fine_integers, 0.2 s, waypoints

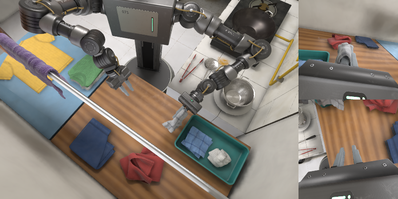R 500 39 948, 23 47 -85, 90 -44 0, 24. L 577 288 927, 81 -56 -18, -56 -83 0, 2. Base. Camera 841 224 1751, -37 -9 -93, -22 98 -1
49980,3852,94780,-23514,-14685,-6734,2370,57731,28806,92730,20594,-6344,17225,205,0,0,0

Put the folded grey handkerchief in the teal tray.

49959,3850,94750,-23477,-14644,-6637,2370,57891,29310,92724,20922,-5871,17496,0,-24,0,-1
